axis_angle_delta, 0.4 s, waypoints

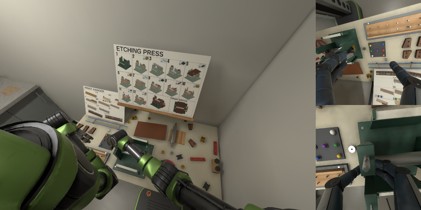R 329 372 982, 2 -2 -100, 0 -100 2, 22, tips 0 -19 144, 12 20 146, -12 20 146. L 295 546 1155, 8 -24 -97, 28 94 -21, 99, tips 0 59 145, 12 -57 147, -12 -57 147. Base. Camera 107 24 1835, 62 16 -77, 26 -97 0

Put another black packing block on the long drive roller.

right position: 0.0 0.0 -0.5; rotation: 0.40 -0.22 -0.89 0.3; gripper: 0.7; thumb: 0.0 2.2 -0.9; index: 0.0 -2.1 -0.8; middle: 0.0 -2.0 -0.8
left position: 0.0 0.0 0.0; gripper: 10.0; thumb: 0.0 0.0 0.0; index: 0.0 0.0 0.0; middle: 0.0 0.0 0.0
base: 0.0 0.0 0.0
